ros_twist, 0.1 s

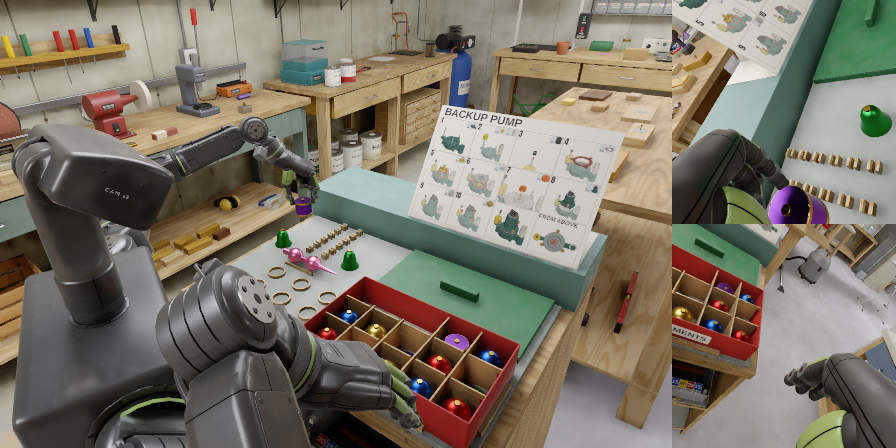R 217 -258 1125, 0 0 -100, 100 0 0, 96, tips 15 -12 123, 21 106 124, 4 106 125, -13 107 122, -28 104 102. L 508 467 1010, 3 -1 -100, -91 40 -3, 24, tips 15 -19 125, 15 -73 125, 7 -44 65, -10 -41 58, -21 -40 53. Base. Camera 72 -526 1531, 41 77 -48, 87 -49 -3

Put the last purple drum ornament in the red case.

right_twist: {linear: {x: 0.000, y: 0.000, z: 0.000}, angular: {x: 0.00, y: 0.00, z: 0.00}}
right_gripper: {position: 0.096}
right_thumb: {thumb_x: 0.000, thumb_y: 0.000, thumb_z: 0.000}
right_index: {index_x: 0.000, index_y: 0.000, index_z: 0.000}
right_middle: {middle_x: 0.000, middle_y: 0.000, middle_z: 0.000}
right_ring: {ring_x: 0.000, ring_y: 0.000, ring_z: 0.000}
right_little: {little_x: 0.000, little_y: 0.000, little_z: 0.000}
left_twist: {linear: {x: -0.019, y: -0.232, z: -0.003}, angular: {x: 0.00, y: 0.00, z: 0.00}}
left_gripper: {position: 0.009}
left_thumb: {thumb_x: 0.000, thumb_y: 0.000, thumb_z: 0.000}
left_index: {index_x: 0.000, index_y: 0.000, index_z: 0.000}
left_middle: {middle_x: 0.000, middle_y: 0.000, middle_z: 0.000}
left_ring: {ring_x: 0.000, ring_y: 0.000, ring_z: 0.000}
left_little: {little_x: 0.000, little_y: 0.000, little_z: 0.000}
cmd_vel: {linear: {x: 0.000, y: 0.000}, angular: {z: 0.00}}
